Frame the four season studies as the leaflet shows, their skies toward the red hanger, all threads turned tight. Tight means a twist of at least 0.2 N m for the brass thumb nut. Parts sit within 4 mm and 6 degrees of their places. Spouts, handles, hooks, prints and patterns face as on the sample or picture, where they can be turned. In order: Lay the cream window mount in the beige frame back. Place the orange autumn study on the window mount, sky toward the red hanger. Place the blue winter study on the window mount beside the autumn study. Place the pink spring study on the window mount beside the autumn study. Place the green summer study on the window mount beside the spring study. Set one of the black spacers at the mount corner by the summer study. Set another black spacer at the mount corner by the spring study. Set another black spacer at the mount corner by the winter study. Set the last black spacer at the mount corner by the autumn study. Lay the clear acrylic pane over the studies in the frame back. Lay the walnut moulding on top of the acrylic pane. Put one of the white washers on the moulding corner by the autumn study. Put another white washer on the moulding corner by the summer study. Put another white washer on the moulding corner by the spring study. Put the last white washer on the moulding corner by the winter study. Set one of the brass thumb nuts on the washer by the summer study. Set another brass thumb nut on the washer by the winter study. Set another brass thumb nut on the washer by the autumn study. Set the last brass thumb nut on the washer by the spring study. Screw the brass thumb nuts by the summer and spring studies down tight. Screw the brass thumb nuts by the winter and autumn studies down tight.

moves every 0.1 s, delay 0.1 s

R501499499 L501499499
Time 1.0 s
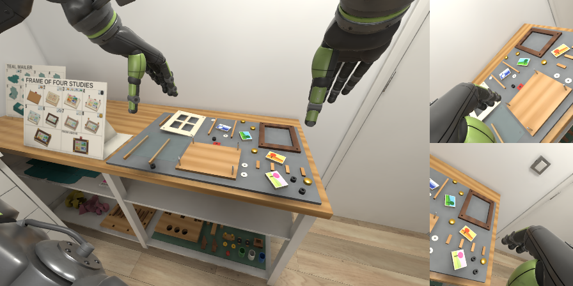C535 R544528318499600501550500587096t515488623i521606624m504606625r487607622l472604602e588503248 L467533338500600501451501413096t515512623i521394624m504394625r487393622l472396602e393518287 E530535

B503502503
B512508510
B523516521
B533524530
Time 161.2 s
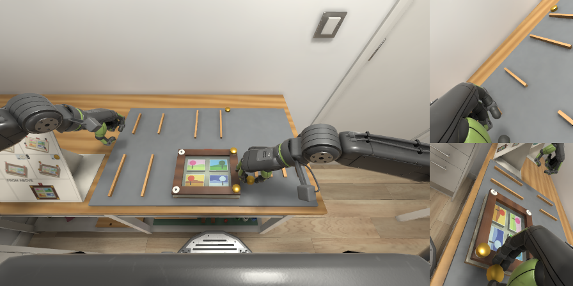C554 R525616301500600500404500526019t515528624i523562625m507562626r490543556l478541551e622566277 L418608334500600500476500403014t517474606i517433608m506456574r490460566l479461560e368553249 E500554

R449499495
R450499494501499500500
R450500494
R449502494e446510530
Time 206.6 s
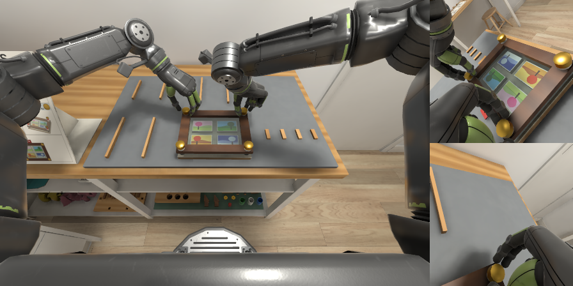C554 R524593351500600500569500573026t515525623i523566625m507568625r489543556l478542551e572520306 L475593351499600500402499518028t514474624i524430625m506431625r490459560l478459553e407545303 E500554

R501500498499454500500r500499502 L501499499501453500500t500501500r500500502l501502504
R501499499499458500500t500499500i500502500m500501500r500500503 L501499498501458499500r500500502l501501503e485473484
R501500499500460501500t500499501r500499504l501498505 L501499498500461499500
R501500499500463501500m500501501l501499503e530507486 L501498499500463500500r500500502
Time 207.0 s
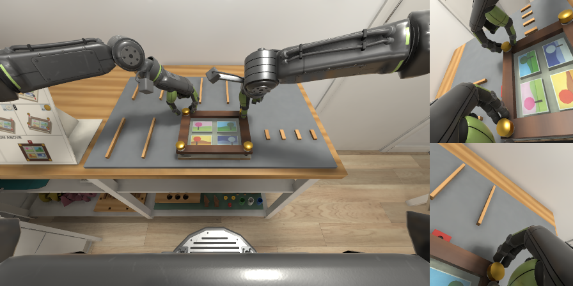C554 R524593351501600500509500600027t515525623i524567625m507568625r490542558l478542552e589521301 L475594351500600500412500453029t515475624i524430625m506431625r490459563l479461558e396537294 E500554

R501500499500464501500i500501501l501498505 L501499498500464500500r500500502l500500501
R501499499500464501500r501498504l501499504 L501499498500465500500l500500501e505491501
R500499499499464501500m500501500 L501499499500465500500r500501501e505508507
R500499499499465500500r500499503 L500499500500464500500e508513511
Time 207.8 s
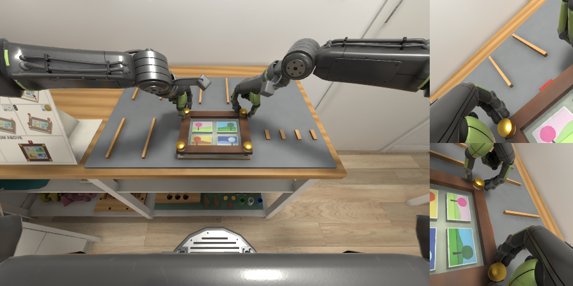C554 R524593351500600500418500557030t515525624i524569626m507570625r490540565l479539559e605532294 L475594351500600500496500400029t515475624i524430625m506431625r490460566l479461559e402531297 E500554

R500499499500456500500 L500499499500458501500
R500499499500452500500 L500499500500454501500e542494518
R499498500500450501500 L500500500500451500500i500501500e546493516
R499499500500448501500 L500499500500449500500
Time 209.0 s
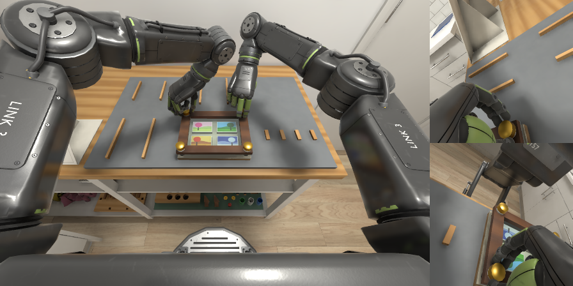C554 R524594351499600499474499404022t515529624i524565626m506565626r490540566l479539560e565548313 L476593350500600500597500526022t514473625i524436626m506436625r490460566l479461560e445528310 E500554

R501499499 Lt503479493i499506497m499508497r500500497
Ri499491497m500493497r500500497l501501497 Lt502484495i499505498m499506497
R500498499501500500500t501512497r500500497l501500497 Lt502484495i499507498m499508497r500500497l501500497
R500498499 Lt502483495i499508498m500509497r500500497
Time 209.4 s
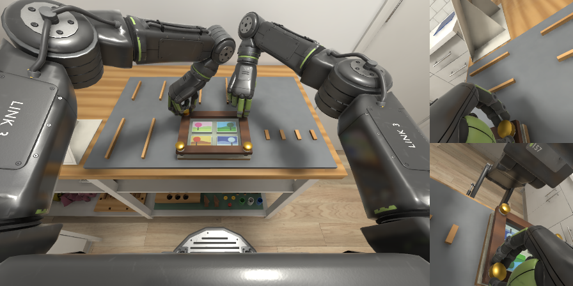C554 R524594351500600499475499403018t515531623i524564625m506565625r491540563l479539557e564548313 L476594350500600500596500526019t515470624i523436625m506437625r490460564l479460557e445528310 E500554

Rt502514496i498491497m500492497r500500497l500500498 Lt502485496m500508498
Rt502517495i498490497m499491497r500500497l500500498 Li499507498r500500497l500500498
R500498499500505500500t503519494i498489497m499490497l500500498 L499499499500505500500l500500498
R500498499500517500500r499501498l500501498 L499499499500516500500
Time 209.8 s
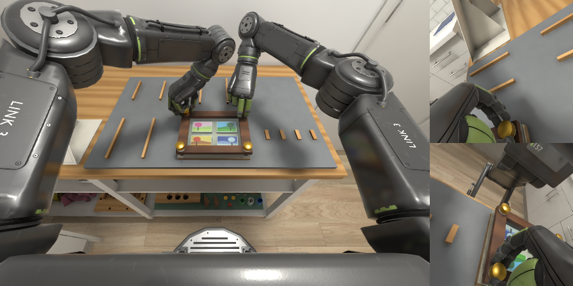C554 R524594351500600500474500403018t515532624i524564625m506565625r491540559l479539554e564548313 L476594350500600500597500526018t515471624i524437625m506438625r490460560l479460554e445528310 E500554

R500499498500530500500m500490496r499501498 L499499499500528500500t501482495r500499497l500499498
R500499498501542500500i498488496l500501499e543500490 L499499499500540500500t501480494i499508498m500508497e481485494
R500499498501550500500 L499499499500548500500t501478493i499509497m500509496l500499498
R500499498500552500500t502518494r500501499l500501499e552499481 L499499499500550500500t501478492i499510497r500499499l500499499
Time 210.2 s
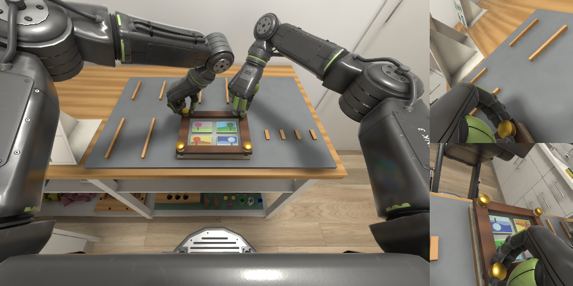C554 R524594351501600500432501427017t516532624i524564625m506565625r490540557l479541552e576549311 L476594350500600500598500478018t515470624i524436625m506438625r490459557l479459552e440524308 E500554

R500500499500553500500 L498500499499550499500l500499499
R500500499501554500500 L498499499499551499500r500498499e461492487
R500500498501551500500r500502499e538490476 L499499498500549500500
R500499499501547500500e528482479 L499499498500544500500
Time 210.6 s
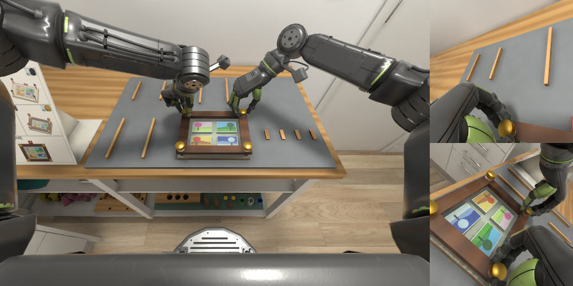C554 R525594351501600500400501496017t516532624i525563625m506564625r490541557l478541551e597548303 L475594351500600500557500418017t515469624i524436625m506438625r490458556l478458551e425519304 E500554

R500500499501543500500e517474484 L499499499500541499500
R500500499501541500500 L499499499500538499500
R501499499501538500500 L499499498500536499500
R501499499500537500500 L500500499499535499500t500480494m500510496e474507488
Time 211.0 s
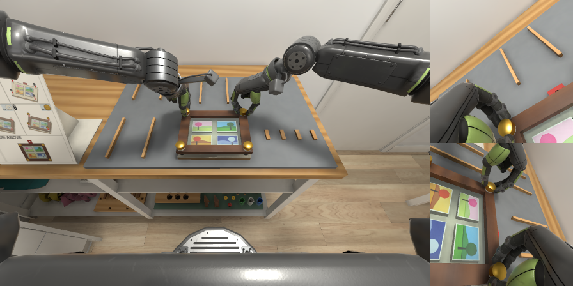C554 R524593351500600500417500555017t517532624i525563625m506564625r490543556l478541551e606538295 L475593351500600500501500400017t516468624i524436625m506437625r490457556l478458551e410520298 E500554

R501500499500537500500t500516494i497490497m500492497e493478500 L500500499499535499500
R501500499501537499500t501518494i497489497m500491497 L500499498500535500500e484502490
R501499499501537499500t500516494i498490497m500492497 L500499498500534499500
R502499500500537499500t500518494i498488497m500491497 L500499499499534499500t500482493i498512496
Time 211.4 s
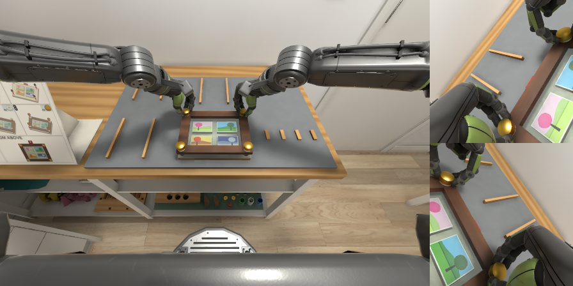C554 R524594351500600500456500590017t517532624i524564625m506564625r490543556l478541551e604530295 L475594350499600501451500413017t515468624i524435626m506437626r490457556l478458551e401523293 E500554

R502499500500536500500i498488496m500491496 L500499499499534499500e489526501
R502499500500536499500e473491514 L501499499499534499500e490539505
R502499500500539499500 L501499499499536500500
R502499500500542499500 L500499499499539500500
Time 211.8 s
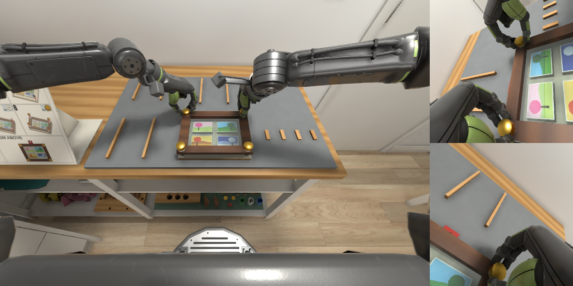C554 R524594351500600500508500600017t517531624i524563625m506564624r490543556l478541551e595526300 L475594351500600501415500448017t515468624i525435625m506437626r490457556l478458551e396533293 E500554

R502499500500545499500e460496516 L500499499499543500500
R502498500500549499500 L500499499498547499500
R502498500500552499500t500520493i498491497m500493497 L500499499498550499500
R502498500500554499500e458508513 L501499499499551500500
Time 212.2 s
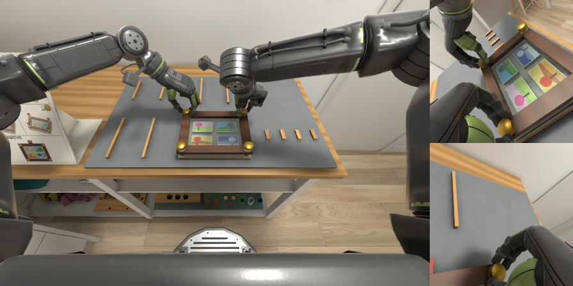C554 R524594351499600500568500573017t517530624i524562625m506563624r490543556l478541551e579524306 L475594351500600501401500510017t514468624i525435625m506436626r490457556l478458551e401544299 E500554

R502498500500554499500 L501499498499551500500
R502498499500554499500t501519494m500494498e462506507 L500498498499551501500t501483494e554501522
R502498499500547499500t501509498i499496499m500497499e467502503 L500498498498546501500t501492498i499506499m500506498
R502498499500537499500t501500500i500501500m500501500e474500501 L500498498498536501500t501500500i500499500m500501500
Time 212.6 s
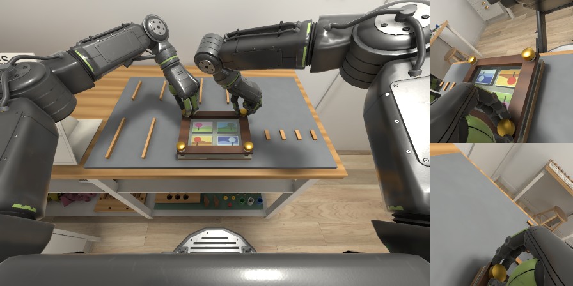C554 R524594351500600500599500513017t515530624i524561625m506563624r490543556l478541551e562528310 L475594351501600502428499569017t514468624i525435625m506436626r490457556l478458551e420547309 E500554

R502498498500517500500t501498500i500503500m500502500 L500498498499516501500t501502500i500497500m500498500
R501498498499492501500t501497500i500505500m500504500 L499498498499492501500t500504500i500495500m500496500
R500499498499471501500t501498500i500505500m500504500e511488496 L499499498499471500500t500504500i500496500m500496500
R499500498499456500500m500502499 L500499497500457500500t500503500e455500485
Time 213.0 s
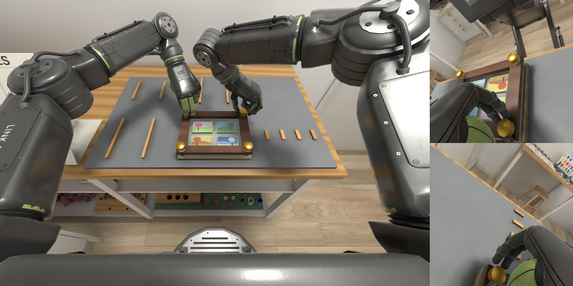C554 R524594351500600500600500494025t515525625i524565625m506566625r490543556l478541551e557527310 L475594351500600500442500581024t514471624i525431626m506433626r490457556l478458551e428547311 E500554

R499500497499449500500t500499499e530489493 L500499497500451500500i500500499
R500499497499448501500m500499500 L500498497499449500500i500501500
R501499498499448501500i500501501m500501501r500498503l500499503 L501498498499448499500
R501500498499448500500r500498506e541495487 L502499498500448499500e464488476
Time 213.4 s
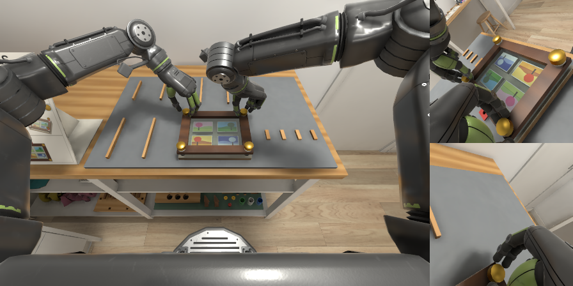C554 R524594351500600500577500563028t516524624i524567625m506567624r490543556l478541551e569521307 L475594351499600500403499523027t514473624i525430625m506431626r490457556l478458551e409546304 E500554

R501499498499452500500i500501501m500502501r500498506l501497504 L502499498500452499500t500501500m500499499r500500501l500500501
R501499498500456501500t500500501i500501500r500500503l501499504 L501498498500457499500r500500503l500501503e484475484
R501500499500459501500r500500502l501499504 L501499498500460499500t501502501i499500500r500501503
R502500499499462501500r500500502 L501499498500462500500r500503504l501502505e500469492
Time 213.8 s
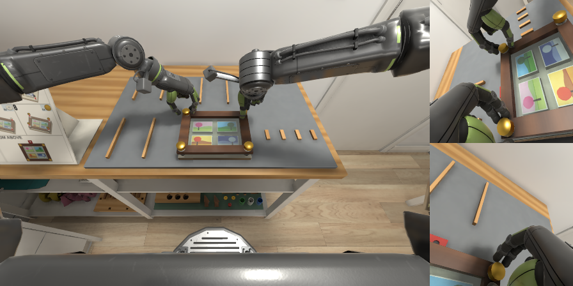C554 R524594351500600500518500598030t515524624i524569626m506569625r490541562l479539556e586521302 L475594351500600500410500457028t514474624i525431626m506430625r490457558l478459553e396538295 E500554

R502500499499463501500l500500502 L501499498500464500500r500502505l500501503
R501499499500464501500r500500502l500500502e524507487 L501498499500465500500m500501500r499500504l500500503e507485500
R500499500500465501500r500500502 L501499499500465500500r499500504l500500502e505503505
R500499500500465500500 L501499500500465500500r500500502e506514510
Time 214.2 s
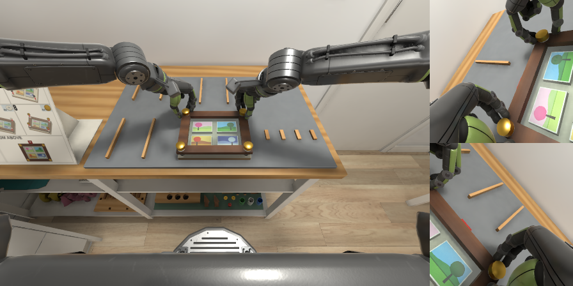C554 R524594351500600500471500596030t515524625i524569626m506569625r490540564l479539559e599524296 L475594350500600500438500421030t515475625i524431626m506430625r490460563l478460556e397528292 E500554

R500499500500465500500 L500499500500466500500r500500502l501500501
R500499500500465501500 L500499500500467500500r500500502l501500501
R500499499500466501500e509532503 L501498499501467500500
R500499499500465500500e506544507 L501499499500466501500
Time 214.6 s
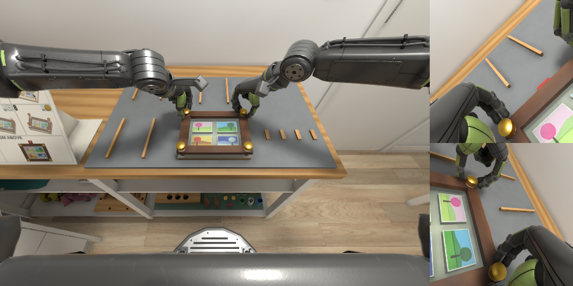C554 R524594351500600500423500564030t515524625i524569626m506569625r490540566l479539560e604529294 L475594350500600500490500401029t515475625i524431626m506431625r490460566l479460558e401531297 E500554

R500499499500461500500e498549511 L501499499500463501500l500501501
R500499500500456500500e487543515 L501499500500458500500
R500500500500452500500 L500499500500454500500e542494516
R499498500500448501500 L500499499500451500500e544494514
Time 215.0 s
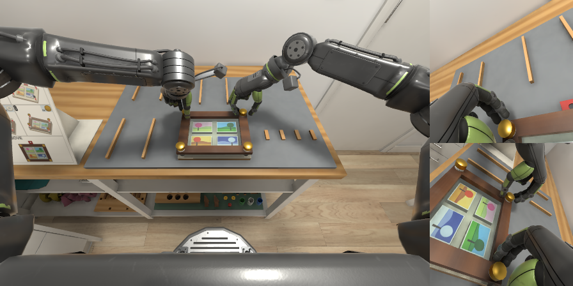C554 R525594351500600499401501511030t515524625i524569626m506569625r490540566l479539560e603547298 L475594351500600500546500411029t515475625i524431626m506431625r490460566l479461559e414528303 E500554

R499498500500447501500m501500500 L500498499500450501500
R499498499500447500500t500503500i500498500m501498500 L499499499500449501500t500498500i500503500m500502500e543499510
R499498500501447500500t500506499l500500499 L499499500500450501500t500495499r500500499
R499498500501447500500t500502500m500499500l500500499 L500498500501450501500t500497500i500502500m500501500r500500499e537502505
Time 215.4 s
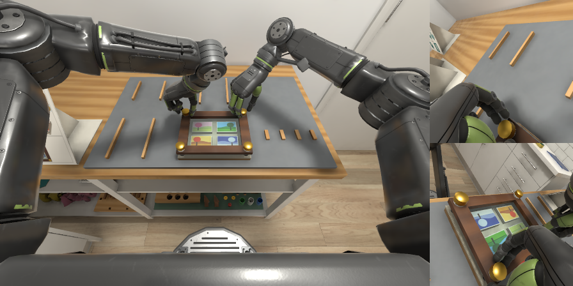C554 R525594351499600499421499439028t516525625i524568626m507568625r490540566l479539560e586551308 L475594350500600500594500465027t515474625i524432626m506432625r490460566l479461559e432527308 E500554

R499498499500454499500t499505500i500494500m500495500l501500500 L500500499501456500500t500497500i500506500m500505500r501500500e530502503
R500498499501464498500t499504500l500500501e460489507 L499498500501466500500t500501500r500500501e521501501
R500498500501478498500t500505500i500494500m500495500 L499498499500479500500t500501500i500506500m500505500
R500498500501491499500t500505499i499497499m500498499 Lt500497499i500502499m500500499
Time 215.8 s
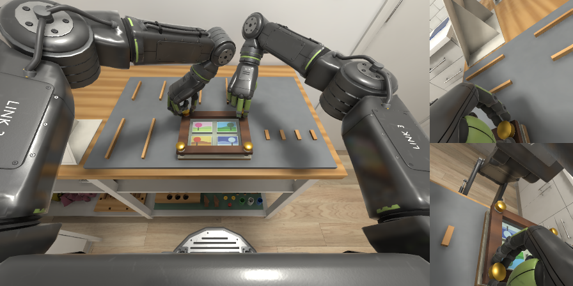C554 R524594351499600500471499404020t515529625i524564626m507565626r490540566l479539560e567549313 L476594350500600500597500523022t515473625i524437626m506436625r490460566l479461560e444528310 E500554

Rt501512496i498493497m499494497r500500498l500500498 Lt501486497i499504499m500503499r500500498l500500499
Rt502520493i498489496m499491496r500500497l501500497 Lt502479494i499507497m500506497r500500497l501500497
Ri498488496m499490496 L500499499t502477493i498510497m500509497
R500498498500508499500t501515495i498489497m500491496r500500497l501501497 L499499499500508500500t502482495i498509497m500508497r500500497l501499497
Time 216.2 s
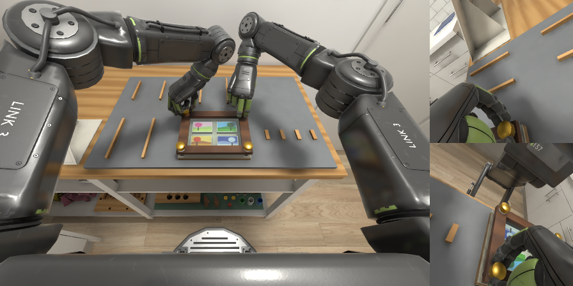C554 R524594351500600500475500403018t515532624i524565626m506565625r490540564l479539558e564548313 L476594350500600500596500527019t515471624i524437626m506436625r490460565l479461558e445528310 E500554

R501498498500520499500t501513496i498490497m500492497r500500497 L499499498500520500500t502484495r500500497l501499497
R501499498501534500500t502512496i498491497m500493497l501500498e533501494 L499499498500533499500i499508498m500506498e486485495
R501499498501545500500t502512496r500500497l500500498 L499499498500543499500t500485496i499507498r500500497l500500498
R501499498501551500500t503511497i499492498m500494498l500500498 L499499498500549500500m500505498r500500497l500500498
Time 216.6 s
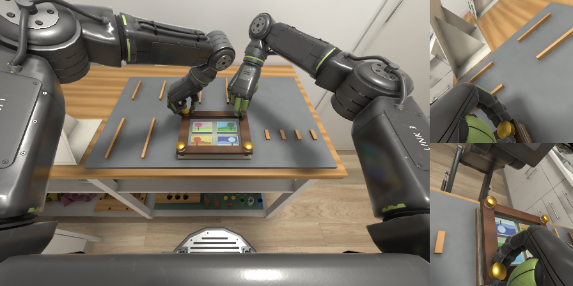C554 R524594351501600500442501418018t514531624i524564625m506564625r491540560l479540555e572549312 L476594350500600500600500491018t516471624i524438625m506438625r490460561l479460555e442525309 E500554

R500499499500552500500i499493498r500501497l500500498e552500480 L499499498500551500500t499486496l500500498e481494496
R500499499500553500500l500501498 L499499498500551500500r500499497l500499498
R500500498501553500500t502511497 L498500498499550499500t499487496e458494487
R500500498501550500500r499501499 L498500498499548499500m500505498l500499499
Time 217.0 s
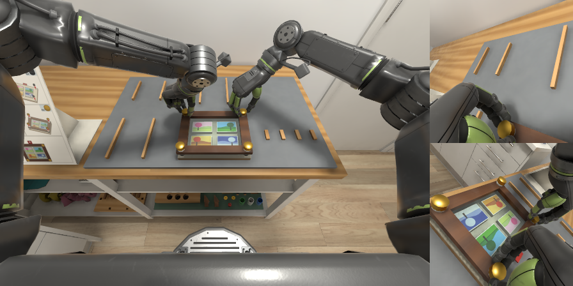C554 R525594351501600500402501481018t515531624i524564625m506565625r491541557l479540553e593548304 L476594350500600500567500426018t516471624i524437626m506437625r490460558l479460552e429520305 E500554

R500500498501547501500r499501499l500501499e526480480 L498500498500545499500r500499499l500499499
R500500499501543500500t502510497 L498500498500542499500t498488497
R500500499501541500500 L498500498500540499500e466507485
R500500499500539500500m500495498r500501499 L498500499499537499500r499499499
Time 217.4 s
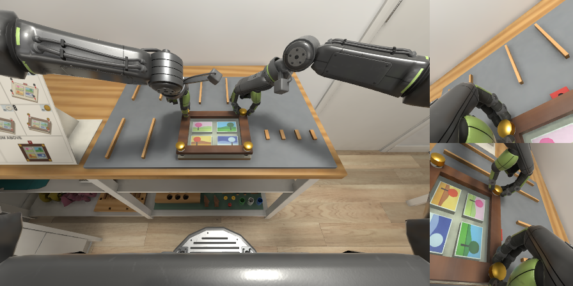C554 R524594351501600500411501546018t515531624i524564625m506564625r490542557l478541552e605541296 L476594350500600500508500400018t516470624i524436626m506437625r490458557l478459551e412520299 E500554

R501499498500537500500e497477497 L498500499499535500500
R501500499500537500500e491476501 L498500499500536500500e481504489
R501500499501538499500 L498500499500536499500
R501499499501537499500 L498500499499535499500
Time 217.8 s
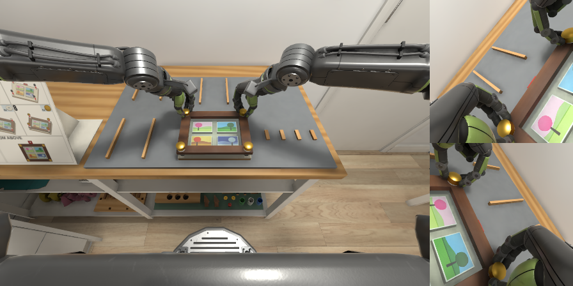C554 R524594351500600500448500585018t515531624i524564625m506564625r490543556l478541551e604531294 L476594350499600501456500410018t516469624i524436626m506436625r490458556l478458551e402523294 E500554

R500499499500536499500 L499500499499534499500
R500499499500534500500e477492513 L499499499500532499500e490531502
R501499500500536500500 L499499500500534500500e492542506
R501499500500539499500 L499500500499538500500
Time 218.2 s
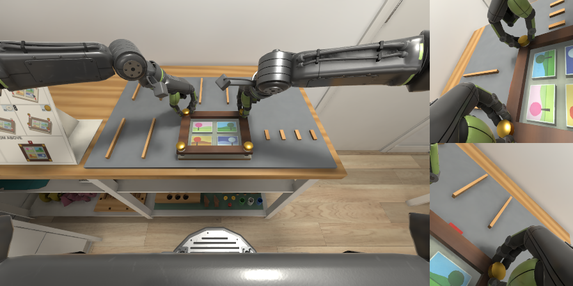C554 R524594351499600500498500600018t516531624i524564625m506564625r490543556l478541551e597527299 L475594350500600501418500442018t515469624i524436626m506436625r490458556l478458551e396530292 E500554

R501499500500542499500 L499500500499541499500
R501499500501546499500e458496517 L499499500499545499500
R501498500501550499500 L500499500499548500500
R501498500501552499500 L500499500499550500500
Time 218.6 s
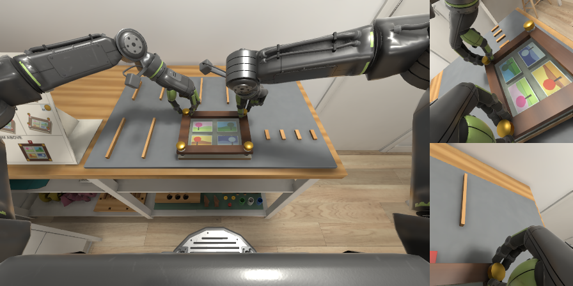C554 R524594351500600500558500582018t516529624i524563625m506563625r490543556l478541551e582525305 L475594351500600501400500501018t515469624i524436626m506435625r490458556l478458551e400543298 E500554

R501498500500553500500e460509512 L500499500499551500500e546507525
R501498500500553500500e463507508 L501499500500551500500
R501498500500550500500t501509498i499497499m500498499e464505506 L501499500500549500500t500493498i499506498m500506498r500499500
R501498500500542499500t501503500i500499500m500499500e469500502 L501498499500541500500t500498500i500502500m500502500r500499500
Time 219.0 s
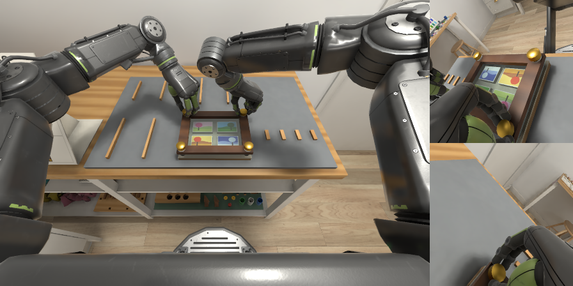C554 R524594351500600500596500527019t514529624i524562625m506563625r490543556l478541551e565528310 L475594351500600500422500562018t515469624i524436626m506436625r490458556l478458551e417547308 E500554

R502498500500528500500t501499500i500502500m500501500e479496500 L500498499500527501500t500501500i500499500m500499500r500501500
R501498499501504500500t502497500i500504500m500503500 L500499499500504501500t500503500i500496500m500496500r500501500
R501499499500480501500t501497500i500505500m500504500 L500499498500481501500t500505500i500494500m500494500
R500499498499462501500 L499499498500463500500t500505500i499494500m500494500r500500503l501502503
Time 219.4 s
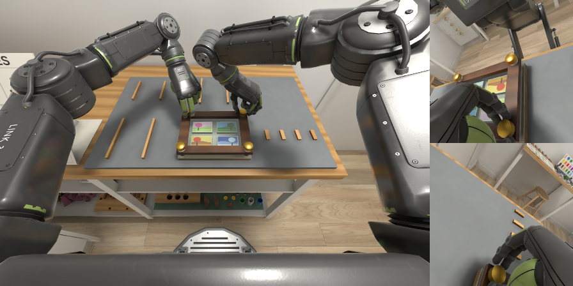C554 R524594351501600500600499494024t515526625i524565625m506565625r490543556l478541551e556526310 L475594351500600500447500585023t515472625i525433626m506433625r490458556l478458551e429547311 E500554

R500499498499453501500m500502500 L499499498500453500500i499497500m500498500r500501503l500502505e454499485
R500499498500449500500 L500499498500449500500i499500500r500501507l500501504
R501499498500448500500i500501500m500501500r500498503l500499503 L501499498500449500500m500502500l500500502
R501500498499449501500m500501500r500498506 L501499498500449499500m500501500l501500502e461489476
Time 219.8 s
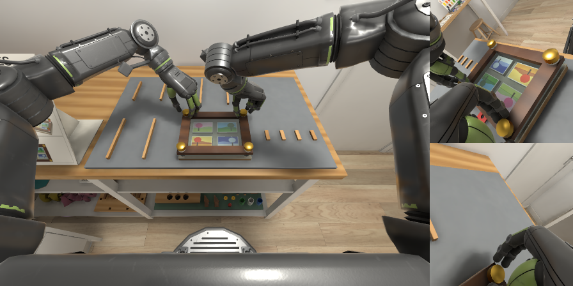C554 R524594351501600500580499559028t515524625i524567625m506568625r490543556l478541551e568522308 L475595351499600500405499532031t515476625i524430626m506430625r490459561l478460555e411547305 E500554

R501500498499450501500i500502500m500501500r500498506l501497504 L501499498500450499500i500501499r500500502
R501499498499454501500m500501500r500500503l501499504 L501499498501455500500r500500502l500500502e478479481
R501499499500458501500r500500502l500499504 L501498499501459500500r500500502l500500502e489471486
R501500499500461501500r500500502 L501498499500461499500
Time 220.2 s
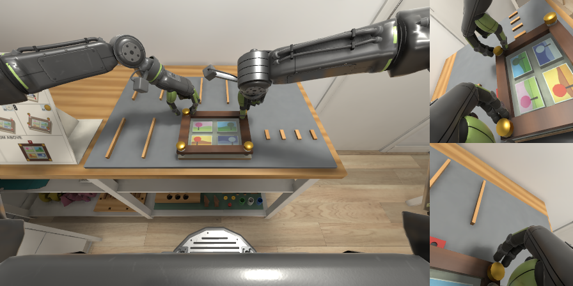C554 R524594351500600500522500598030t515524625i524569625m506569625r490540562l479539556e586521302 L475594351499600500407499464030t515476625i524431625m506431625r490460565l478460557e397540296 E500554

R501500499499463500500l500500502e528508487 L501499498500463499500
R501499499499464500500r500500502l501500502 L501499498500464500500l501500501e506479498
R501499500500465501500r500500502 L501499499500465500500e506495503
R501500499500465501500r500500502 L501500499500465500500e505511508
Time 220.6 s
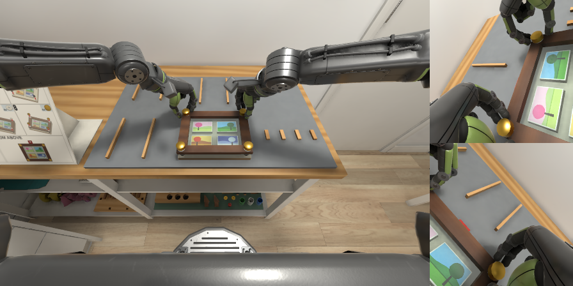C554 R524594351500600500468501595030t515524625i524569625m506569625r490540564l479539559e598524297 L475594350500600500438500421030t515476625i524431625m506431625r490459566l479460559e397528292 E500554

R500499500500464501500 L500499500500464500500e509511511
R500499500500464500500 L500498500500465500500
R500499499500464500500e509528502 L501498500500465500500
R500499499500465501500e506539506 L501499499500466501500
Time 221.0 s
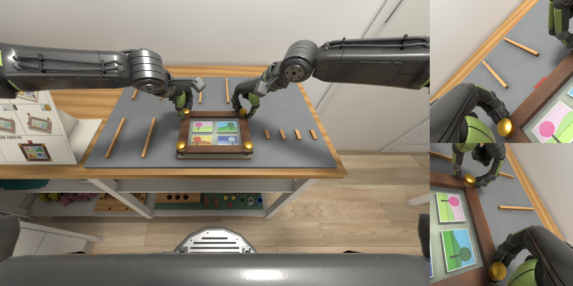C554 R525594351500600500425500566030t515524625i524569625m506569625r490540566l479539560e604529294 L475594350500600500485500401030t515476625i524431625m506431625r490459566l479460559e401531296 E500554

R500500499500462501500e498546511 L501499499500463501500
R500499500500456500500e488542515 L500499500500458500500
R500499500500452500500 L500499500500454500500
R499499500500449500500 L500499500500451501500e545497516
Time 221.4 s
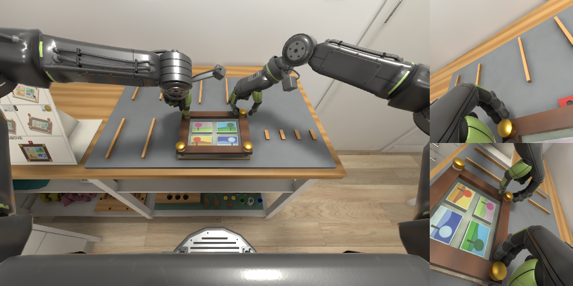C554 R525594351500600499401500513030t515524625i524569625m506569625r490540566l479539560e603547298 L475595351501600500542500409030t515476625i524431625m506431625r490459566l479460559e412529303 E500554

R499499499500448500500 L500500499500449501500
R499498499500448500500e452500524 L500498499501449501500e544496509
R499498500500448500500t500504499e447492522 L500499499500450500500t500497499m500502499e541498507
R499497500501448500500t501508498i500498499m500498499r500500499l500500498 L499498500500450500500t501492499i500502500m500504499r500500499l500500499e536503506
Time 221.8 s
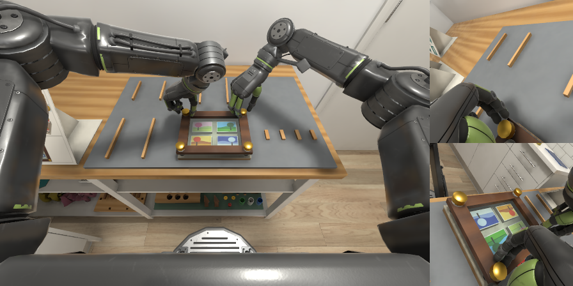C554 R524594351500600499419499441030t515524625i524569625m506569625r490540566l479539560e587551307 L476594350500600500593500462030t515476625i524431625m506431625r490459566l479460559e431527308 E500554

R499497500501453500500t500505500i500496500m500496500r500500501l500500499 L499499499500455500500t500490500i500510500m500510500r500501500l500501501e531505505
R499498500500461499500i500490501m500490501 L500499499501463501500t500498500i500501500m500501500e526499501
R500498499500475498500t500499501i500502501m500501501r500500501l500500501 L499499500501476501500t501496498i500500499m500500499r500500498l500500499
R501498499501489498500t500504498i500502499m500501499r500500498l500500499 L499498500500490500500t502491497i499500499m500501498r500500497l501500497e508500500
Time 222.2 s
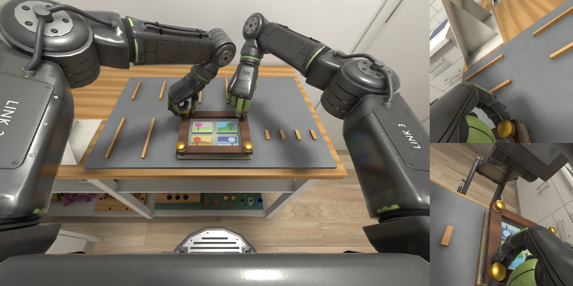C554 R524594351499600499470499405021t515529625i524565626m506564626r490540566l479539559e567548313 L476594350500600500598500522022t514472625i524435625m506435625r490460566l479461560e444527310 E500554

Rt501510497i499501498m500501498r500500497l501500497 L499499499t501492498m500501499
Rt501509497i499498499m500498498r500500497 Lt501494499i500501500r500500497l501499497
Rt501508498i499496499m500494498r500500497 Lt501494499r500500497l501499497
R499499498500505500500t501505499i500497500r500500497l501500498 L498499499500505500500t501493498i500501499m500502499
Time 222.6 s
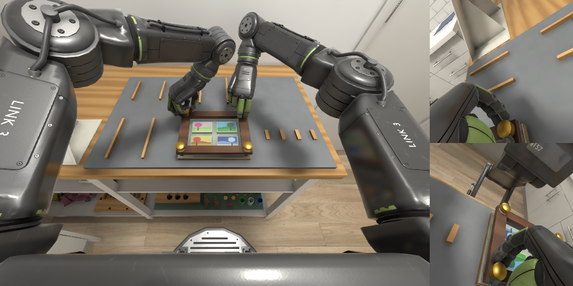C554 R524594351500600500475500403021t515532623i523567625m506567625r490540564l479539556e564547313 L476594350500600500596500526021t514471624i523434625m506435624r490460562l479461556e446527310 E500554

R500499498500514500500t500503500i500498500m500496499r500500497l500500498 L499499499500513500500t501491498i500503499m500504499r500500497l500500498
R500499498501526500500i500499500r500500497l500500498 L499499498500523500500l500500498
R500499499501536500500t501503499r500500497l500501498e537503493 L498499498500532499500t500492498m500503500r500499497l500500498e485487495
R500499499500541500500t502505499i500499500m500496499r500501498 L498499499500537499500m500502500l500499498
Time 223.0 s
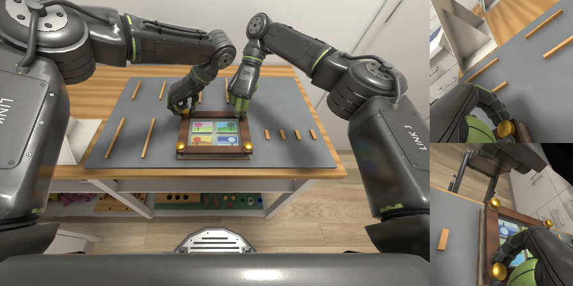C554 R524594351500600500450500414021t514531624i523566625m507567625r490540560l479539554e570548313 L476594350500600500600500503020t516470624i524435624m506436624r490460559l479460553e444525309 E500554

R500499498500544500500t502506498i500497499r500501498 L498499499500539500500i499502500
R499499498501540500500t502506499m499495499l500501499e540501485 L499499499500535500500t498493498r500499499
R499499499501532500500r499501498 L498499498500528500500
R499498499500521501500t502504499i499499500l500501499 L498499498500519500500t497494499i500502500r499499499l500499499
